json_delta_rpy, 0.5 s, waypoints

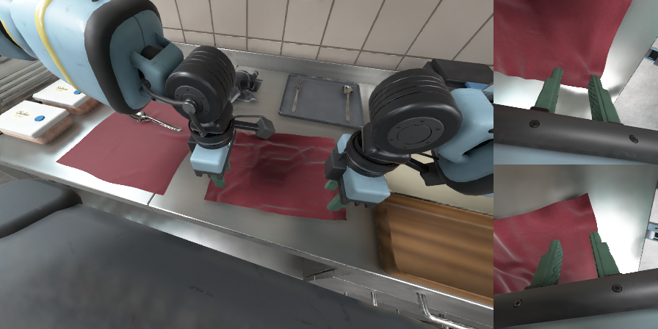R 402 -99 55, 0 1 -100, -99 -14 0, 36. L 381 136 58, 1 0 -100, -99 -12 -1, 34. Base. Head 17 54. Camera 193 22 392, 56 17 -81, 30 -95 0

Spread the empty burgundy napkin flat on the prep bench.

{"right": {"position": {"x": 0.1, "y": 0.3, "z": -0.1}}, "left": {"position": {"x": -6.9, "y": -11.9, "z": -2.6}, "rotation": {"roll": -0.2, "pitch": 0.1, "yaw": -0.1}}, "base": {"forward": -0.2, "left": -0.1, "turn_left": 0.0}, "head": {"pan": -0.2, "tilt": 0.0}}
